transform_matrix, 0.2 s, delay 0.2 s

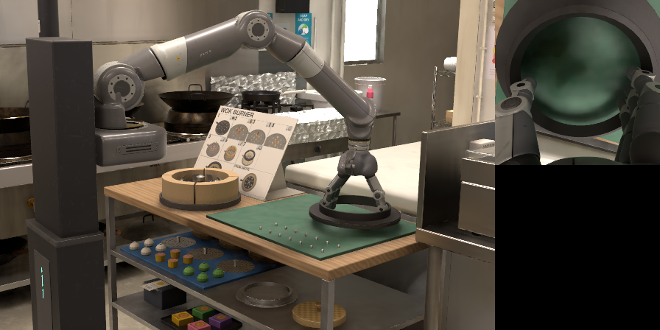R 703 -223 58, 0 0 -100, -46 89 0, 149, tips 0 -82 180, 30 87 179, 0 91 178, -30 86 179. Camera -743 -1750 632, 56 80 -21, 82 -57 1
matrix: -0.888 -0.460 -0.002 0.703 -0.460 0.888 0.000 -0.223 0.002 0.001 -1.000 0.058; gripper: 0.149; thumb: 0.000 -0.082 0.180; index: 0.030 0.087 0.179; middle: 0.000 0.091 0.178; ring: -0.030 0.086 0.179

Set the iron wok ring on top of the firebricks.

matrix: -0.888 -0.461 -0.005 0.675 -0.461 0.888 0.003 -0.161 0.003 0.005 -1.000 0.089; gripper: 0.152; thumb: 0.000 -0.126 0.152; index: 0.030 0.123 0.158; ring: -0.030 0.126 0.156
